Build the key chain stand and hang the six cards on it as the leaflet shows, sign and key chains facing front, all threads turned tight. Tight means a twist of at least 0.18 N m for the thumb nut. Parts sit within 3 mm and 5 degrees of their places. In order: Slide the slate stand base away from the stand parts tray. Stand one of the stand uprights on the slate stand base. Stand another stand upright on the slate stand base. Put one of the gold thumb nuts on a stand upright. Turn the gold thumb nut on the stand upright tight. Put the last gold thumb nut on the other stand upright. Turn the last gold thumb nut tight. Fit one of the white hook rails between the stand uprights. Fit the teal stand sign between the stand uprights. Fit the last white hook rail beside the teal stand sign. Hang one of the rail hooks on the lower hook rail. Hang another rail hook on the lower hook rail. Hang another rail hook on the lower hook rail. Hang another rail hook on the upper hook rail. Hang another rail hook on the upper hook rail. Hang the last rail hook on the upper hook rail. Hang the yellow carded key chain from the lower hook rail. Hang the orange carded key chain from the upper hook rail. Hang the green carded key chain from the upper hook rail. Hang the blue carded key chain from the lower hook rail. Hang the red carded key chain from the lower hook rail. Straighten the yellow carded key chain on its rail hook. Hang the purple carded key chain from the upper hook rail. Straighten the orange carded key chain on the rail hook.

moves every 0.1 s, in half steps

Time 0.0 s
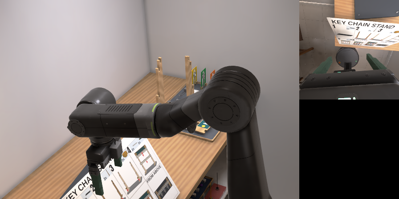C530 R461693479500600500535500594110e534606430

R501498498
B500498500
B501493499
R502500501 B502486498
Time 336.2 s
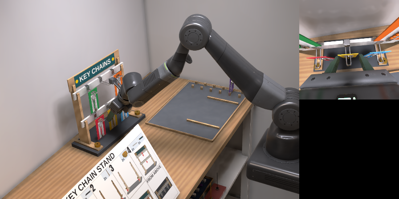C530 R444750647454583533558500582063e531640600

R560498479497500500500
R584500497494498492500
R603500521492498486500
R616502538490498485500
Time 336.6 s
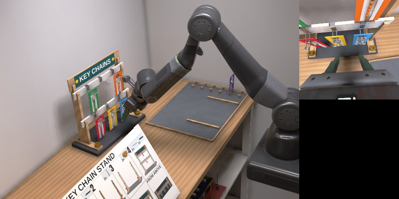C530 R462750648459587529557500582063e539632600

R621500547490498485500
R624498550489498486500
R622496552490498487500
R622494554493498488500
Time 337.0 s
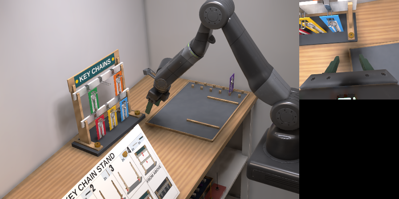C530 R488750659466592522555500583063e550625607

R622492555495498491500
R620490553497500492500
R620490553498500494500
R619490554496498495500
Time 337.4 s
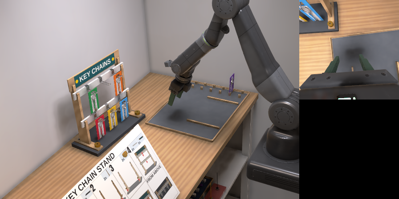C530 R513748670470594519554500584063e562620613

R619488554
R617488555500500500500
R619488554503500500500
R617488555504498502500
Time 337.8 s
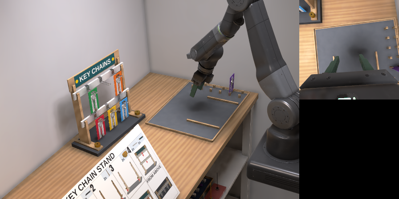C530 R534746680470594518554501584063e576616619

R616488554504498505500
R616488554505500506500
R614488558506500508500
R609492562507498509500
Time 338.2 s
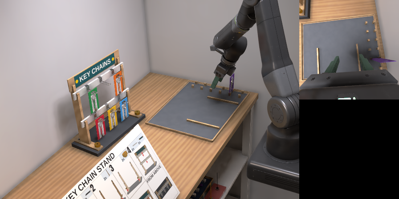C530 R562743694464591522553501585063e589615625

R603500567507498509500
R596510574508498514500
R587518579510498515500
R563524570510498513500
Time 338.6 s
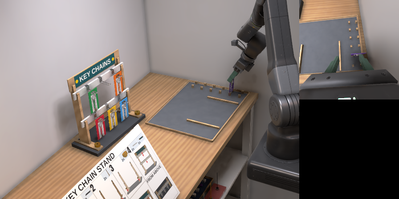C530 R581746710454585526551501586063e602619637

R536526553507498509500
R514518527
R505506509
hold
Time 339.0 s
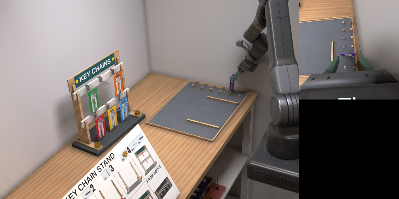C530 R584750715452583528550501586063e605624644

hold
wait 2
R499498496
R497498492
hold
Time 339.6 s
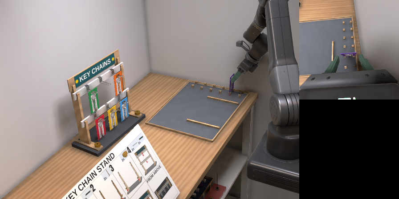C530 R584749715452583528551501586063e605624644

hold
hold
R496508501
R490516503501502502500
R484526505
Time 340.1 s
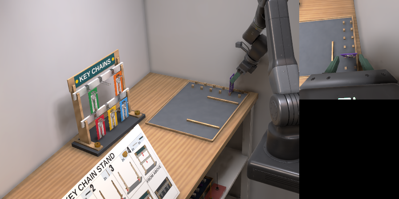C530 R583751715452583528551501586063e605625645

R482530506502502499500
R484526505
R488514504
R496506501
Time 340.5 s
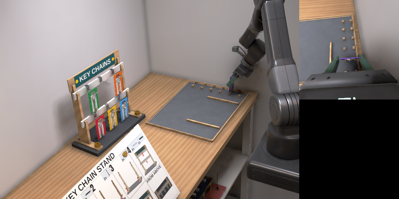C530 R580757717452583529552500586063e603628649

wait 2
R500498497500500500460
R500498497500500500460
R500498497500500500460
hold
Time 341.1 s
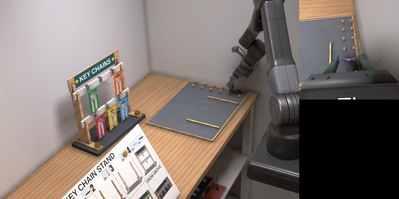C530 R579757717452583529552500585063e602628649

hold
R500498500500500500460
R500498500500500500490
R500498497500500500490
